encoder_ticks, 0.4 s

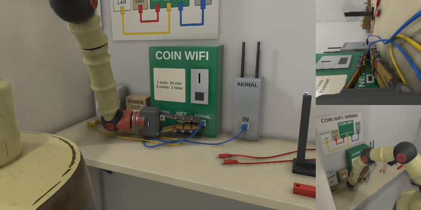R joints -4 48 53 56 -92 86 67, 645 -233 52, 13 -99 -4, -2 4 -100, 12. Torso joints 238. Camera -228 -362 350, 93 27 -25, 27 -96 -3
2002,2598,2651,2686,999,3032,2810,12,238

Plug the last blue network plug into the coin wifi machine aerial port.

2002,2601,2648,2684,1005,3036,2806,22,238
